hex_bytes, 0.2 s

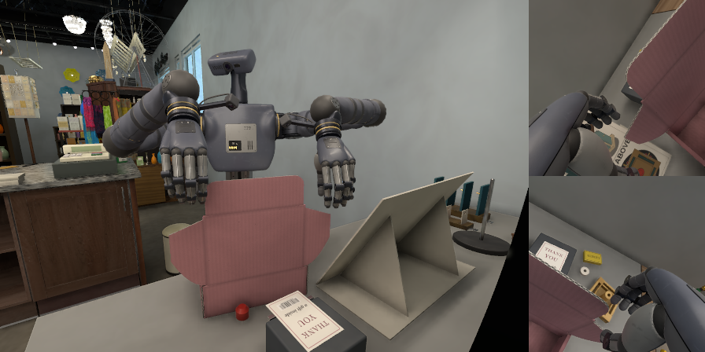R -124 130 451, 0 100 0, 30 0 -95, 36, tips 15 22 124, 21 73 125, 4 72 125, -12 72 122, -27 74 109. L 139 169 557, 0 100 0, -1 0 100, 69, tips 15 -5 125, 21 -88 125, 4 -90 125, -12 -91 121, -27 -89 109. Base. Camera 1262, 0 21 98, 100 0 0

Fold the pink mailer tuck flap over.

9AA7FF802800800800B3880181E8008007DA8008007D18008007D08007FF7CF8008057F382380080080045D8018498007FF7D88007F37F480D800800800800800800800800800
